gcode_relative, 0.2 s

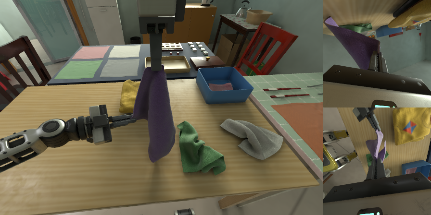R 375 -22 1106, 4 1 -100, 100 -2 3, 4. L 407 63 894, 31 -93 -20, 88 20 43, 3. Base. Head -6 46. Camera 120 -8 1234, 69 -7 -72, -10 -99 0

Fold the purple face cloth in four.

T1 G91 G1 X0.9 Y0.5 Z-1.8 A1.9 B0.0 C-0.2 S0.0
T2 G91 G1 X0.5 Y9.6 Z3.3 A3.0 B1.3 C0.2 S0.0
